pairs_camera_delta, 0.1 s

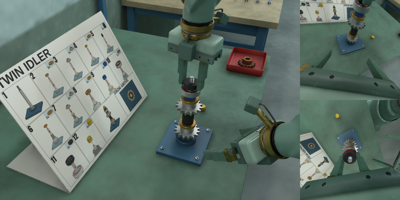R 97 -44 748, 0 80 59, 82 35 -46, 37. L 177 98 722, -47 16 87, 80 -36 49, 110. Base. Camera 610, 0 -80 -60

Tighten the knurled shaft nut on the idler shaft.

R: position x=+0 y=-1 z=+0 rotation rx=+0.0 ry=+0.8 rz=+0.6 grip=-13 | L: position x=+0 y=+0 z=+0 grip=+1 | base forward=+0 left=+0 turn_left=+0.0
